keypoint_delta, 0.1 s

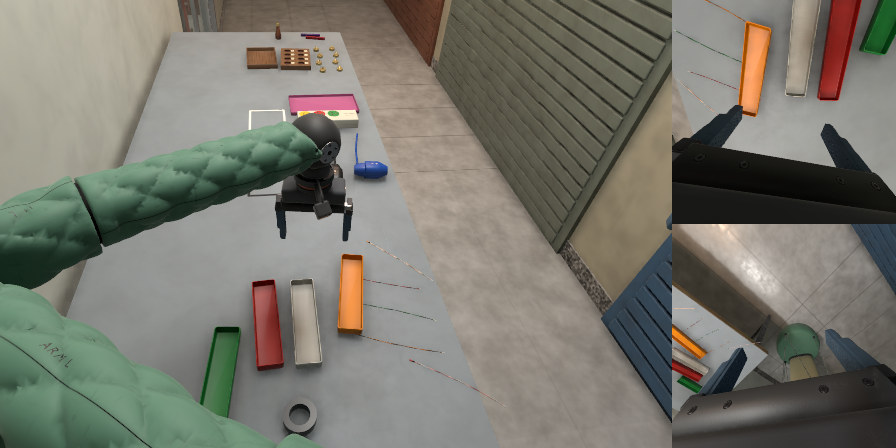R 543 380 407, 0 100 0, 89 0 -45, 110. L -13 588 595, 2 100 1, -100 2 3, 110. Camera 751, 3 69 73, 100 -5 0

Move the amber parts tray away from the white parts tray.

R500500500500500500500500500 L505505497500500500500500500
